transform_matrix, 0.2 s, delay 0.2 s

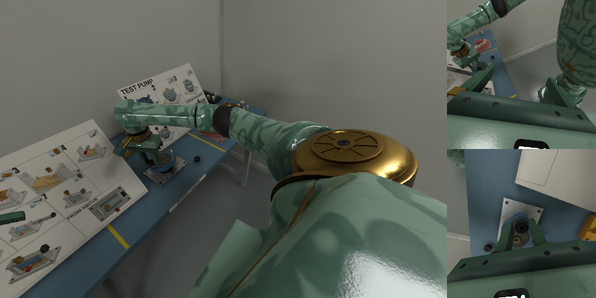R 567 -259 83, 0 0 -100, 88 47 0, 33. L 382 53 278, -29 -84 -46, -81 47 -35, 110. Base. Camera 102 -67 552, 42 -59 -69, -82 -58 0
right matrix: -0.473 0.881 0.000 0.567 0.881 0.473 0.000 -0.259 0.000 0.000 -1.000 0.083; gripper: 0.033
left matrix: -0.511 -0.810 -0.287 0.382 -0.275 0.470 -0.838 0.053 0.814 -0.350 -0.463 0.278; gripper: 0.110
base: 0.000 0.000 0.000

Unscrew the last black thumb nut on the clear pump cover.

right matrix: -0.229 0.973 0.000 0.567 0.973 0.229 0.001 -0.259 0.001 0.000 -1.000 0.082; gripper: 0.000
left matrix: -0.512 -0.810 -0.287 0.382 -0.275 0.470 -0.838 0.053 0.814 -0.350 -0.463 0.278
